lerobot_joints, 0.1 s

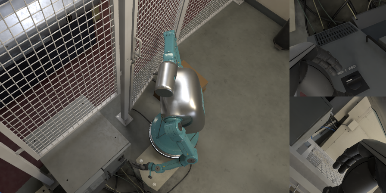R joints 0 86 -92 126 -132 -87 43, 238 -293 719, 100 -7 7, 7 100 0, 40, tips 15 19 124, 21 74 125, 4 75 125. L joints -19 21 9 88 -58 26 -110, 384 355 466, 95 -31 9, -7 5 100, 50, tips 15 -14 124, 21 -79 126, 4 -79 125. Torso joints 84. Camera 440 808 2516, -6 -45 -89, -100 0 7
{"right_j1.pos": -0.4, "right_j2.pos": 86.2, "right_j3.pos": -92.2, "right_j4.pos": 125.8, "right_j5.pos": -132.2, "right_j6.pos": -87.4, "right_j7.pos": 42.9, "right_grip.pos": 42, "right_thumb_x.pos": 15.1, "right_thumb_y.pos": 19.2, "right_thumb_z.pos": 124.4, "right_index_x.pos": 20.9, "right_index_y.pos": 74.0, "right_index_z.pos": 125.4, "right_middle_x.pos": 4.5, "right_middle_y.pos": 74.7, "right_middle_z.pos": 124.9, "left_j1.pos": -18.8, "left_j2.pos": 21.0, "left_j3.pos": 9.1, "left_j4.pos": 88.2, "left_j5.pos": -57.7, "left_j6.pos": 26.0, "left_j7.pos": -110.4, "left_grip.pos": 52, "left_thumb_x.pos": 15.3, "left_thumb_y.pos": -14.4, "left_thumb_z.pos": 124.3, "left_index_x.pos": 21.5, "left_index_y.pos": -79.1, "left_index_z.pos": 125.9, "left_middle_x.pos": 4.1, "left_middle_y.pos": -79.3, "left_middle_z.pos": 125.2, "t1.pos": 83.8}

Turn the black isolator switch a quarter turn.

{"right_j1.pos": -0.4, "right_j2.pos": 86.3, "right_j3.pos": -92.2, "right_j4.pos": 125.8, "right_j5.pos": -132.2, "right_j6.pos": -87.4, "right_j7.pos": 42.9, "right_grip.pos": 42, "right_thumb_x.pos": 15.0, "right_thumb_y.pos": 19.3, "right_thumb_z.pos": 124.4, "right_index_x.pos": 20.9, "right_index_y.pos": 74.4, "right_index_z.pos": 125.3, "right_middle_x.pos": 4.5, "right_middle_y.pos": 74.6, "right_middle_z.pos": 124.9, "left_j1.pos": -19.0, "left_j2.pos": 20.8, "left_j3.pos": 9.5, "left_j4.pos": 88.2, "left_j5.pos": -57.4, "left_j6.pos": 26.4, "left_j7.pos": -110.7, "left_grip.pos": 52, "left_thumb_x.pos": 15.4, "left_thumb_y.pos": -14.5, "left_thumb_z.pos": 124.4, "left_index_x.pos": 21.4, "left_index_y.pos": -79.4, "left_index_z.pos": 125.9, "left_middle_x.pos": 3.8, "left_middle_y.pos": -79.7, "left_middle_z.pos": 125.0, "t1.pos": 83.8}
